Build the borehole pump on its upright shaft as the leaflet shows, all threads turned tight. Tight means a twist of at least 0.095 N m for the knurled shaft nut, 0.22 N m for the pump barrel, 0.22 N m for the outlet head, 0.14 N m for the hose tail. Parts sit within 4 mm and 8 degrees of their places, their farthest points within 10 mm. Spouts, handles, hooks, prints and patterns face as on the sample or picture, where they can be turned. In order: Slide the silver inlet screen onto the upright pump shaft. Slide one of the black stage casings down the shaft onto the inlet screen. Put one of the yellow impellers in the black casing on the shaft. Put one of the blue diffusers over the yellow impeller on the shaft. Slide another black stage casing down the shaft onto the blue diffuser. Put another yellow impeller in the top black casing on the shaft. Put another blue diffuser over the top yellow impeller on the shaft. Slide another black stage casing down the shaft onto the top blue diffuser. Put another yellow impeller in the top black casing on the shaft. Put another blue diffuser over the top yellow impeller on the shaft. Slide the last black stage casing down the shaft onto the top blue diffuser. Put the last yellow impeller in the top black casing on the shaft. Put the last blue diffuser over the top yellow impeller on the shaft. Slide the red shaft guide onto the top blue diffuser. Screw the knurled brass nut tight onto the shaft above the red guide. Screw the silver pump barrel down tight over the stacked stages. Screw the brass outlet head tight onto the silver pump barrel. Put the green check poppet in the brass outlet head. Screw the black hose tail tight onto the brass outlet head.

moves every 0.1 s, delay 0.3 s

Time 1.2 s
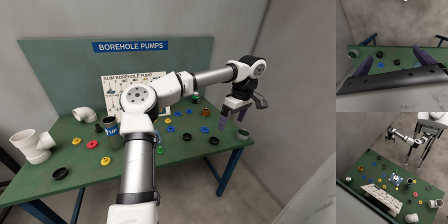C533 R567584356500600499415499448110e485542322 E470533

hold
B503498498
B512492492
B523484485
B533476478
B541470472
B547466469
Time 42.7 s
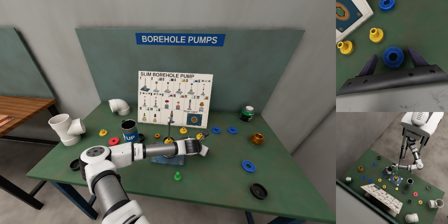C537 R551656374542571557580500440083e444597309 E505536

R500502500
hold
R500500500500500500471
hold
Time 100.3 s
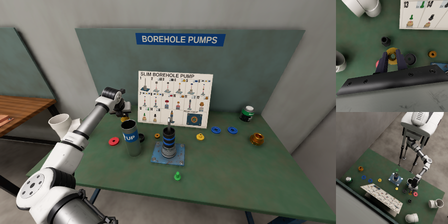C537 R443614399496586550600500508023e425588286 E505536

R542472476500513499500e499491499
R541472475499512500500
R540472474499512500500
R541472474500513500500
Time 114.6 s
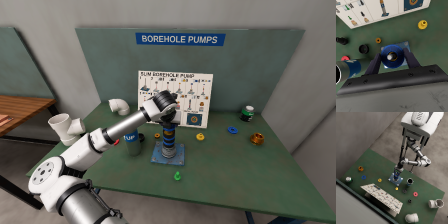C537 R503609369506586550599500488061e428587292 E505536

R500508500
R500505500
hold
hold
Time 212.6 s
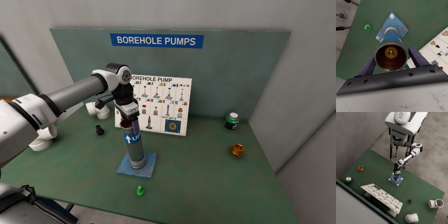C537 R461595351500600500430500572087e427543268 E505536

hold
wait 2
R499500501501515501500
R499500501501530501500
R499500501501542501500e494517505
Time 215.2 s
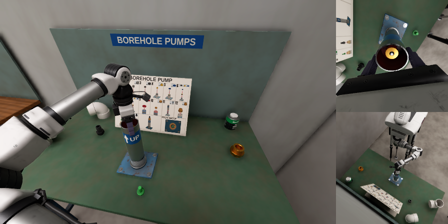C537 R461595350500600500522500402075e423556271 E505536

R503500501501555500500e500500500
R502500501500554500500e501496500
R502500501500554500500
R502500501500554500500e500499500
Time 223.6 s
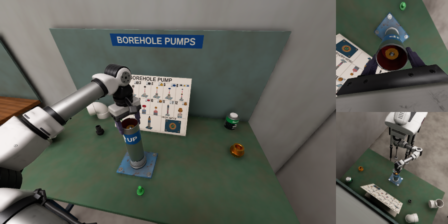C537 R461596351500600500416500445074e423556271 E505536

R500500501500545501500
R500500501500536501500e500501501
R500500501500521501500e501493498
hold
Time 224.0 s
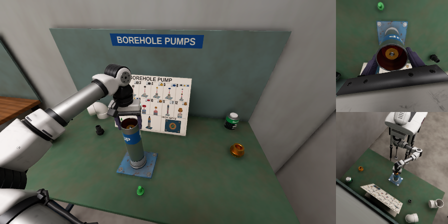C537 R461596351500600500400500508074e422561273 E505536

hold
hold
R499500501500500501510
hold
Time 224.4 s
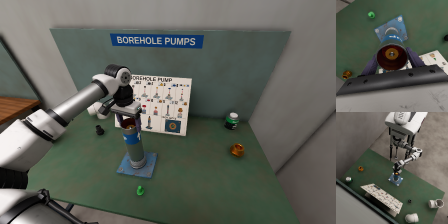C537 R461596351500600500406500533074e422559273 E505536

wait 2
R500500501
hold
R500500500500492500500
R500500500500477500500
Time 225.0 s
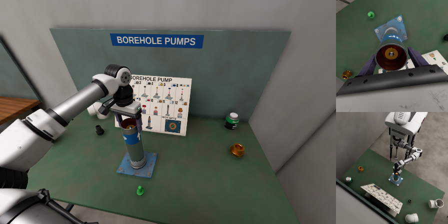C537 R461596351500600500406500533084e422559273 E505536

R500500499501463500500
R500500499501453500500
R500500500500447499500
R500500500500445499500e504481493
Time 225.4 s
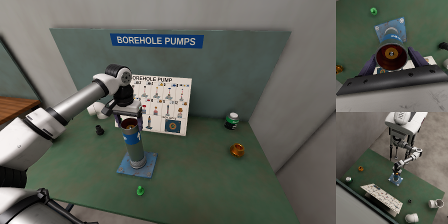C537 R461596351499600501400499494084e422557272 E505536

R500499500500445499500
R500499499500445500500
R501500500501445500500e502493498
R501501500501445500500e501497499
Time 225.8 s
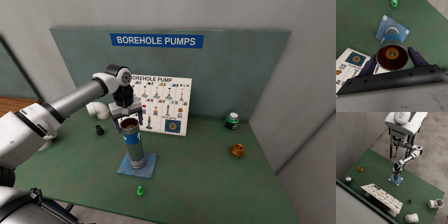C537 R461596351500600500437500423084e424550269 E505536

R500500500500445499500e500499499
R500499500500445499500e500501500
R501500500501445499500e499503500
R501500501501445500500e499503501
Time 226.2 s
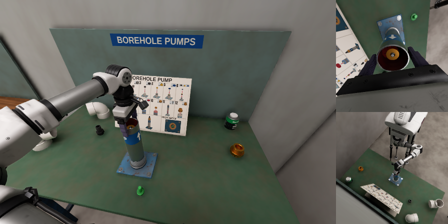C537 R461596351500600500503500400084e425547269 E505536

R500500500500445500500
R500500500500445499500e500500501
R500500500500444499500e500501500
R500500501500444500500e499504502
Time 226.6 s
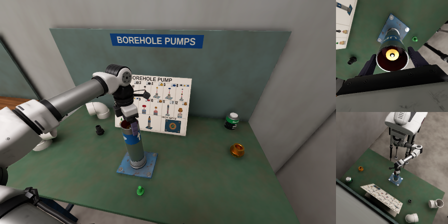C537 R461596351500600500576500435084e425547269 E505536

R500500501500445500500
R500500501501445500500e499501499
R499500500501445500500e500500499
R500500500500445499500e499504501
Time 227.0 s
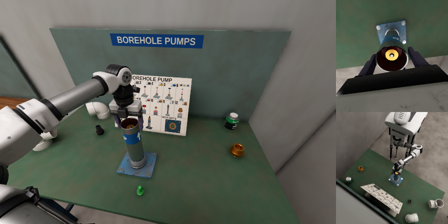C537 R461596351500600500598500522084e425547269 E505536

R500500500500445499500e500500501
R500500500500445500500e500499500
R499500500500445500500e500500500
R500500500500445500500e501497499
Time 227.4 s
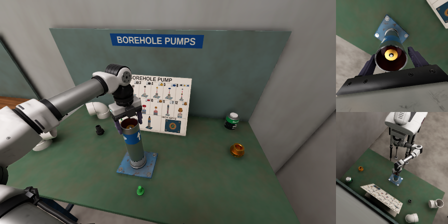C537 R461596351500600500550500587084e425548269 E505536

R500500500500449500500e500501500
R500500500500457500500e499502500
R500500500500470499500
R500500500500486500500
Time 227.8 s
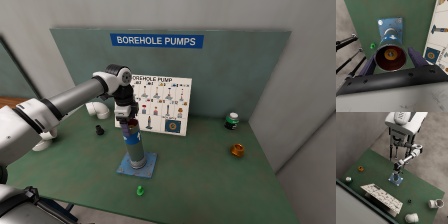C537 R461596351500600500482500598084e425547269 E505536

hold
R500500500
R499500500500500500480
hold
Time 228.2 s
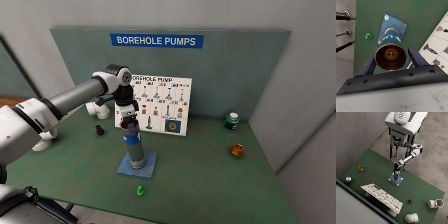C537 R461596351500600500456500590084e425546269 E505536

R500500500
hold
hold
R499500502501500500500
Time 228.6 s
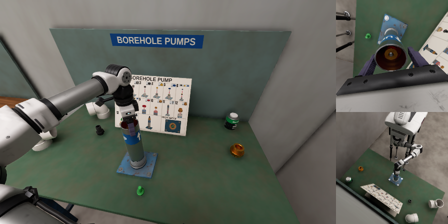C537 R461596351500600500456500590078e425546269 E505536

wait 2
R499500502501508500500
R499500502501522500500
R499500502501537500500
R499500502501548500500
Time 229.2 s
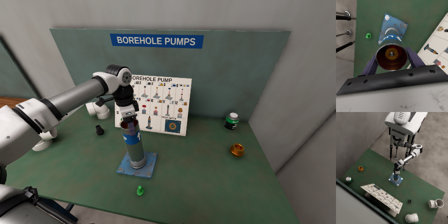C537 R461596351500600500460500592074e425547269 E505536

R499500502500554500500
R499500503500555500500
R499500503500555500500
R500500503500556500500e499504501
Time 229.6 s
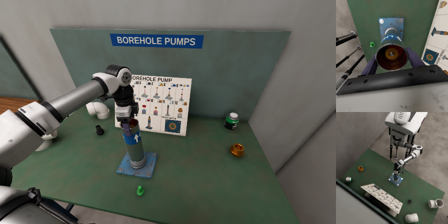C537 R461596350500600500525500597074e423553271 E505536

R500500503500556500500
R500500503500555501500e501497500
R500500503500555501500e501497500
R501500503500556501500
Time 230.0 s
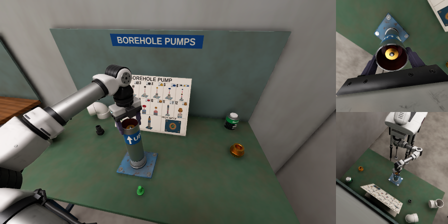C537 R461596350500600500583500556074e422556272 E505536

R501500503500556501500e501498501
R501500502500556501500
R501500502500556501500e500499500
R501500502500556501500e501495500
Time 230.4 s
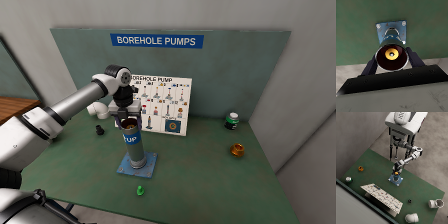C537 R461596350500600500595500468074e423556271 E505536

R501500502501556501500
R501500502501556501500e501498500
R501500501501556501500e501497499
R501500501501555501500e501498500
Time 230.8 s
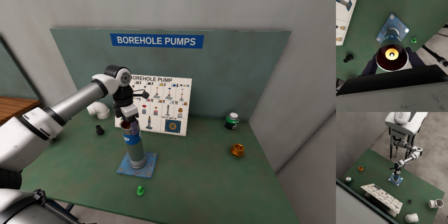C537 R461597350501600500549499413074e422557272 E505536

R501500501501555501500e500497498
R501500501501556501500
R501500501501556501500e500499500
R500500501501556501500e501496499
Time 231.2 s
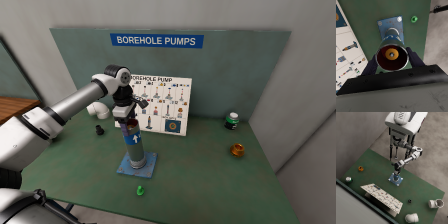C537 R461596350500600499470500405074e423556271 E505536

R500500501501555501500
R500500501500555501500
R500500501500551501500e499504501
R500500501500543501500e501494498
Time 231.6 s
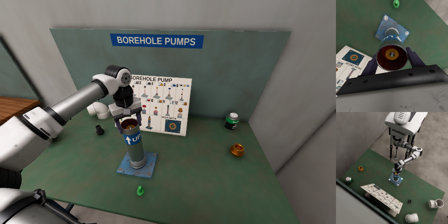C537 R461597351500600500409500459074e422557272 E505536

R500500501500529501500
R499500501500514501500
hold
hold
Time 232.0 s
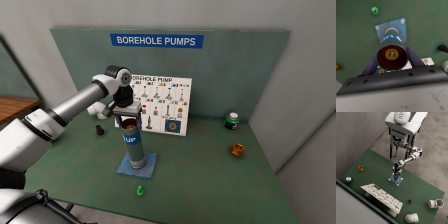C537 R461597351500600500403500526074e422558272 E505536

R499500501500500501511
hold
hold
hold
hold
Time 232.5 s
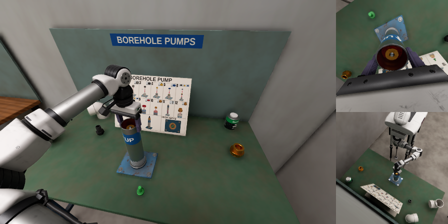C537 R461597351500600500405500532078e422558272 E505536

hold
R501500500500498500500
R500500500500487500500
R500500500500474500500
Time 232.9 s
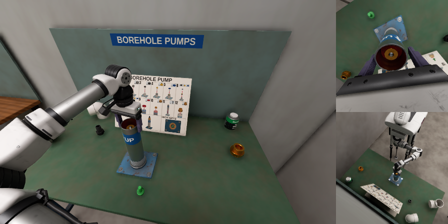C537 R461597351500600500405500532085e422558272 E505536

R500500499501462500500
R500500499501454499500e503484493
R500500500500451499500
R500500500500451499500
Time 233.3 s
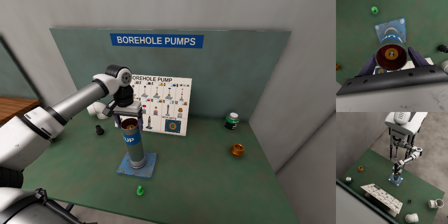C537 R461597351499600500400499498085e423555271 E505536

R500500500500451500500
R500500500500450500500e502492498
R501500499500450500500e500499499
R501500500501452499500
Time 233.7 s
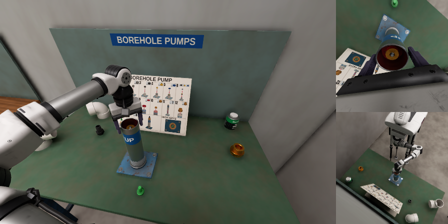C537 R461597351500600500427500431085e424548269 E505536

R500499500501458499500e500499499
R500499500500467500500e498505502
R500501500500481500500
hold
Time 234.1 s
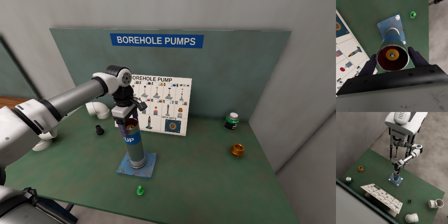C537 R461597351500600500495500400085e425547268 E505536

R500500500500499500500
R500499500500500500480
hold
R500500500
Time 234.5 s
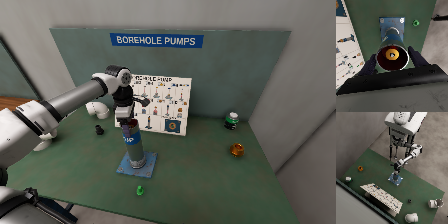C537 R461597351500600500506500400085e424548269 E505536

hold
hold
hold
R500500501500502500500
R500500501500509500500
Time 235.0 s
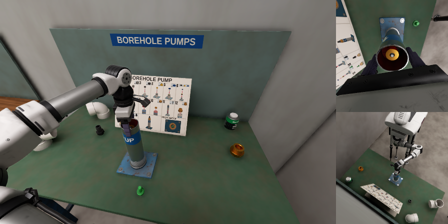C537 R461597350500600500506500400074e424548269 E505536

R500500501500518500500
R500500501500526500500
R500500501500531500500
R500500501501531500500
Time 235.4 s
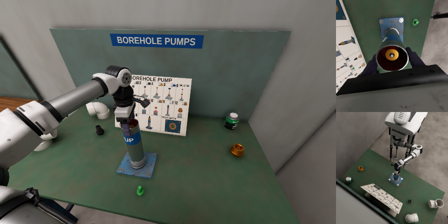C537 R461597350500600500494500400074e424549269 E505536

R500500501501527500500
R500500501501516500500
hold
hold
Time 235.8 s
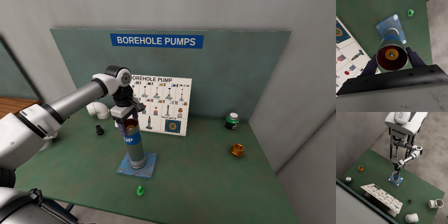C537 R461597350500600500457500410075e423553270 E505536

R500500501501504500519
hold
hold
hold
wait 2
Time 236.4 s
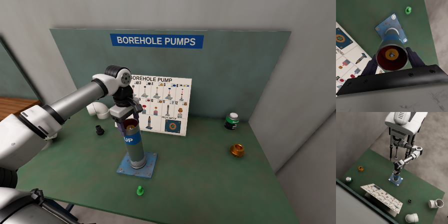C537 R461597351500600500454500411084e423554270 E505536

R500500500500498500500
R500500500500487500500
R500500500500474500500
R500500499500462500500
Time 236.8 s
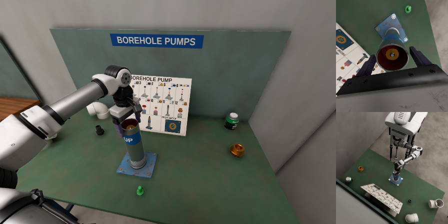C537 R461597351500600500455500411093e423554270 E505536

R501500499500454500500
R501500500500452500500
R500500501500451500500e501498500
R500500501501451499500
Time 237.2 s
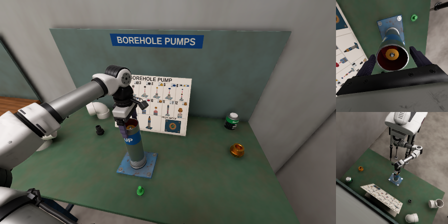C537 R461597350500600500504500400093e424549269 E505536

R501500500501452499500e500500499
R501499500500458500500e499503501
R500499500500466500500
R500495501500480500500
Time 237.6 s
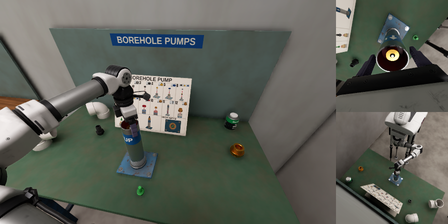C537 R461596351500600500575500434093e425547268 E505536

R500489500500491500500
R501478500500494500500
R504470500500492500484e505491503
R517472501500490500500e506495511
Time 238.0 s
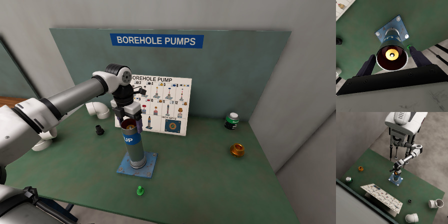C537 R461594351500600500589500455093e425546269 E505536

R530481503500488500500e506502520
R542491505500487500500e510498524
R550500506500487499500
R552508506500487500500e515498529
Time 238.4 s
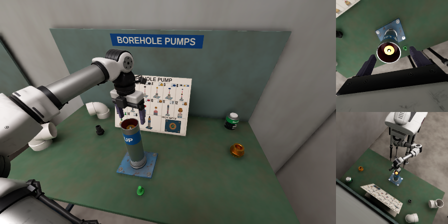C537 R468583352500600500595500469088e428543273 E505536

R551514506500487500500e514507532
R549519506500487499500e516506531
R548522506500486499500e516510532
R548523506500486500500e518515535
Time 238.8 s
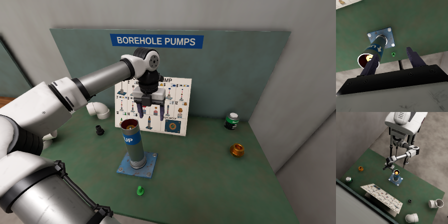C537 R493587355500600500600500491077e434543286 E505536

R548524506501487500500e521510532
R548524506501487499500
R547523506500487499500e527504529
R547523506500487500500e528517533
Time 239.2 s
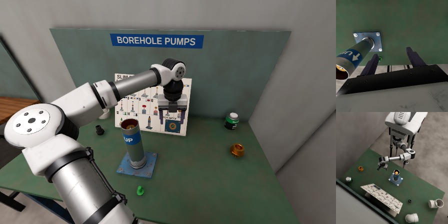C537 R511596357499600500600501509077e442547300 E505536

R548524506500487500500e530519532
R548524505500487499500e533512528
R548522505501487499500e536507525
R548523505501487500500
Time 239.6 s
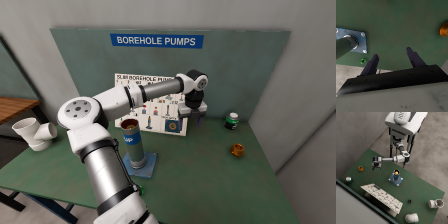C537 R534607361500600500595500530077e455552314 E505536

R548524506500487500500
R548523507500487499500
R547523506501487499500
R547523505501487499500
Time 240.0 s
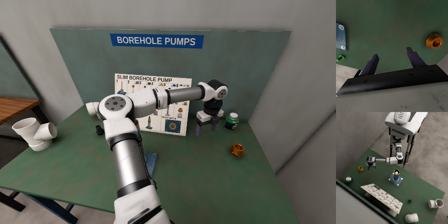C537 R552617363499600500589501546077e471555325 E505536

R548523505500487500500
R548523506500487500500
R548523506501487499500
R547522506501487499500
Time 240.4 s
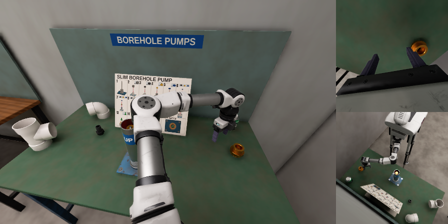C537 R573627366500600500578501563077e490560332 E505536

R546523506500487500500
R539523505500489500500
R530522504501491499500
R516518502501494499500
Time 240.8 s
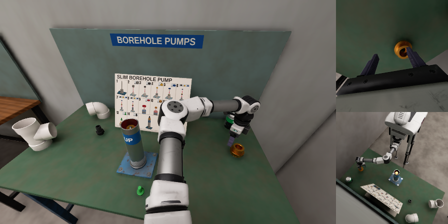C537 R596638369499600499562501578077e511567334 E505536

R506513501
R501507501500499500500
R500503501
R499501500
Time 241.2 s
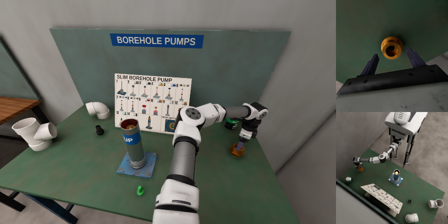C537 R602645370500600500556500583077e520572334 E505536

hold
hold
hold
hold
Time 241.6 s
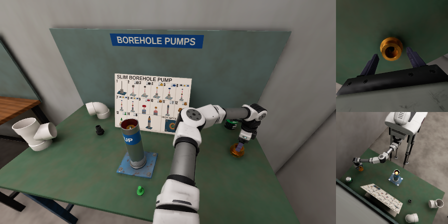C537 R602646370500600500556500583077e520573334 E505536

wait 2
R501504500
R501508499
R501513499
R500515500
R500514500
R500511500
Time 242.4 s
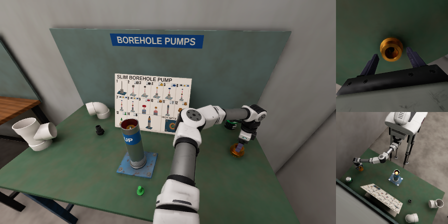C537 R602649370500600500556500583077e521574334 E505536

hold
R500501500
R500500500500500500470
hold
